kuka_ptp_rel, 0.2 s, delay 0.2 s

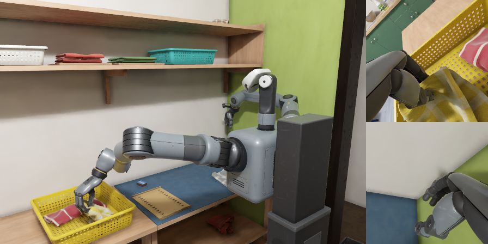R joints 99 77 -97 62 -88 60 -148, 701 -419 275, 0 0 -100, 91 -42 0, 45, tips 17 16 124, 26 78 124, 6 78 125, -15 78 121. L joints 84 105 -111 108 64 -78 124, 453 605 104, -1 1 -100, 12 -99 -1, 1, tips 14 -35 124, 24 -53 125, 6 -53 126, -13 -49 121. Torso joints 607. Base. Camera -602 804 663, 82 -53 -20, -55 -84 -2

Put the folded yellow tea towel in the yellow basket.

L: PTP_REL {A1 -1.29, A2 -0.66, A3 -0.54, A4 -1.63, A5 -0.30, A6 2.06, A7 -0.08}
L: GRIP(0.0)
